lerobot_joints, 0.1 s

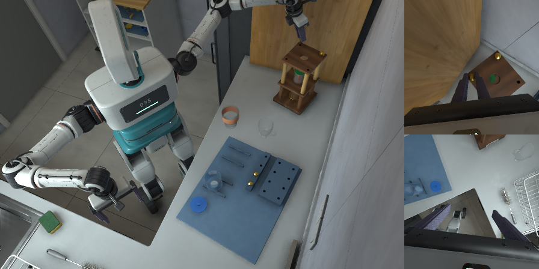R joints 121 55 -102 104 110 -99 49, 429 -272 1095, 0 0 -100, 0 -100 0, 128. L joints 56 120 -52 73 -87 86 -146, 173 802 1121, 9 32 -94, 97 -26 0, 21. Torso joints 381. Base. Camera 981 -167 2198, -49 23 -84, 55 83 -10
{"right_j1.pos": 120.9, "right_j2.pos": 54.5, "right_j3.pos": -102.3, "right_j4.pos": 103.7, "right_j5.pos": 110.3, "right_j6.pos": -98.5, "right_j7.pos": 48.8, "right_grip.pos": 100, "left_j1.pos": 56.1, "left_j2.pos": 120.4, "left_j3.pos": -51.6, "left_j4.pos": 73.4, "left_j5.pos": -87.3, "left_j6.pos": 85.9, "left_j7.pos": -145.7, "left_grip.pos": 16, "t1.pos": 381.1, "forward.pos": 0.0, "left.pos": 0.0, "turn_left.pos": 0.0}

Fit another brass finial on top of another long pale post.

{"right_j1.pos": 120.9, "right_j2.pos": 54.5, "right_j3.pos": -102.3, "right_j4.pos": 103.7, "right_j5.pos": 110.3, "right_j6.pos": -98.5, "right_j7.pos": 48.8, "right_grip.pos": 100, "left_j1.pos": 57.1, "left_j2.pos": 120.7, "left_j3.pos": -54.1, "left_j4.pos": 74.7, "left_j5.pos": -87.1, "left_j6.pos": 84.3, "left_j7.pos": -145.1, "left_grip.pos": 0, "t1.pos": 381.1, "forward.pos": 0.0, "left.pos": 0.0, "turn_left.pos": 0.0}
